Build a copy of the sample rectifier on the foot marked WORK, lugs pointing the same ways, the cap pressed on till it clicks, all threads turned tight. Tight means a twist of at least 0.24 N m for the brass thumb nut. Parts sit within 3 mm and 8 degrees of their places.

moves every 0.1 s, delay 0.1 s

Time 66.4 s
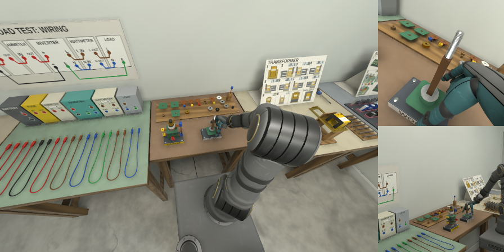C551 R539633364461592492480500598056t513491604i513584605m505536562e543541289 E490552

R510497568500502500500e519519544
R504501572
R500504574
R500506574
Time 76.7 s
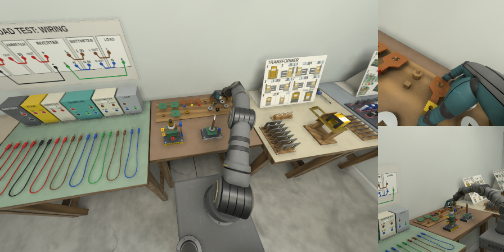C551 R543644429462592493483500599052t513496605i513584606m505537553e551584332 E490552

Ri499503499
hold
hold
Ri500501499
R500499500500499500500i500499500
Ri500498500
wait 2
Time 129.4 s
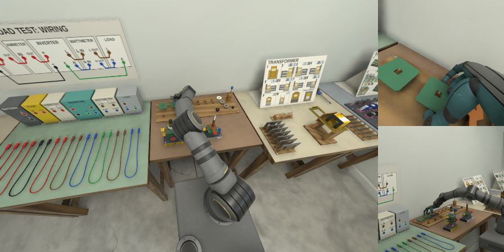C551 R476644419462592493484500599040t513503597i513575598m505537562e501579321 E490552

hold
Rt500505495i500494494
Rt501511494i501489494
Rt500503500i500498500
Rt500503502i500499503m500500498
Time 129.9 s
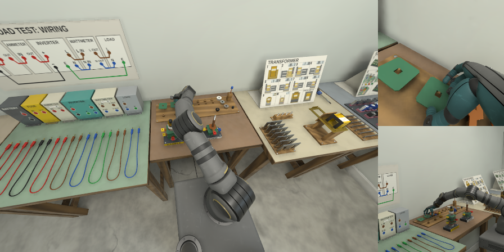C551 R476644418462592494484500599031t514509593i513569593m505537562e501579321 E490552

Ri500498502m500500497
Rt499503499i500497499
Ri500497498m500500497
Rt499503498i500497498m500500497
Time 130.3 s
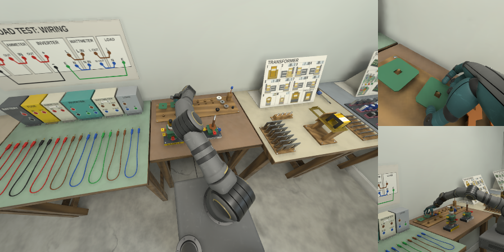C551 R476644419462592494484500599031t513509594i513569595m505537559e501579321 E490552

Rt500504499
Ri501496499m500500497
hold
Rm500500498
R500499500i500496500m500500498
R500497500
R500496500
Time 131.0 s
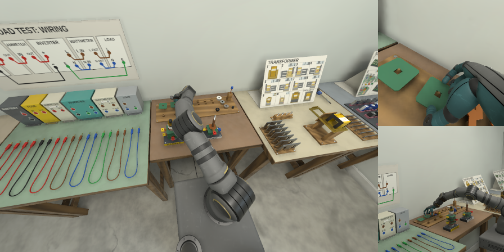C551 R476644418462592493484500599031t514509594i513569594m505537554e501579321 E490552

Rt500505498i500495498m500501499
hold
hold
hold
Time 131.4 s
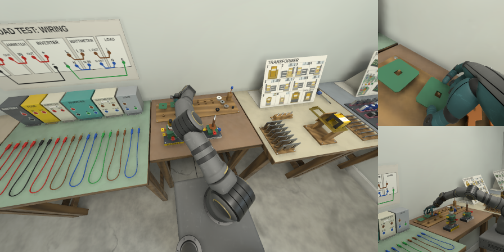C551 R476643418462592493484500599032t514509593i513570594m505538553e501579321 E490552

R501495500
R501491500
R504483496500497500500
R508476492500493500500
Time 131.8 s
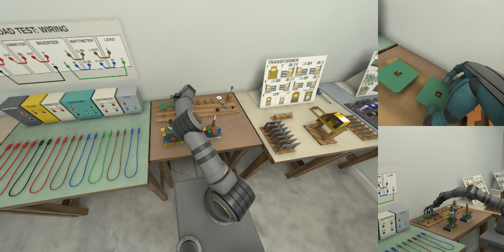C551 R476641418462592493484500599032t514509593i513570593m505538553e501577320 E490552

R515472485500487500500e509481494
R520470480500483500500e513479494
R525472475500479500500e516479495
R527473473500477500500e518479496
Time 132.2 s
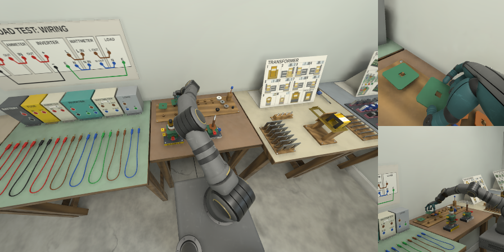C551 R480633413463592488470500595032t514509593i513570593m505538553e505571319 E490552

R528474471500476500500e519481497
R529475470500476500500e519483498
R530477469499475500500e519486498
R531477469499475500500e518488499
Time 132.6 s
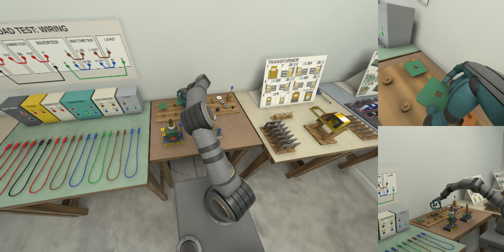C551 R489624404468592480446500584032t514509593i513570593m505538553e511564317 E490552

R531478468499475500500
R531479468499475500500
R532479467499476500500
R532480467499475500500
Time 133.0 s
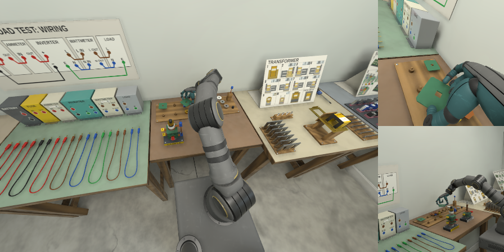C551 R500617393475592471425500566032t514509593i513570593m505538553e516561317 E490552

R533480467499475500500
R533480466499475500500
R534480466499476500500
R534481465499476500500e510494497
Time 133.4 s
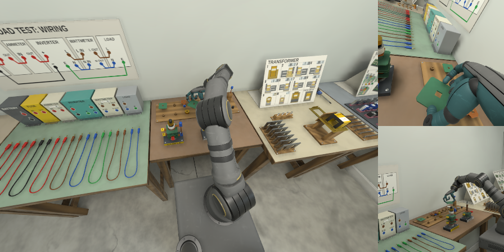C551 R511611382484592465410500543032t514509593i513570593m505538553e521558315 E490552

R535482465499476500500e511493496
R535483464499475500500e514491494
R535485464499475500500e519488491
R534488466500476500500e518489491
